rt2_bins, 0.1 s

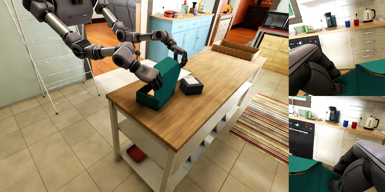R 782 -135 196, 32 44 -84, 95 -17 28, 2, tips 15 36 125, 21 53 125, 5 52 125, -11 52 122, -29 51 109. L 787 150 197, 30 -45 -84, -95 -13 -27, 1, tips 15 -37 125, 21 -53 126, 5 -53 126, -12 -56 122, -29 -52 109. Base. Camera 1046 -744 592, -40 71 -58, 85 52 5

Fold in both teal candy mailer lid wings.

0 128 128 128 128 128 128 255 128 130 127 128 127 128 128 128 128 128 128 128 128 128 128 128 128 128 128 128 128 255 128 124 127 128 129 127 128 128 128 128 128 128 128 128 128 128 128 128
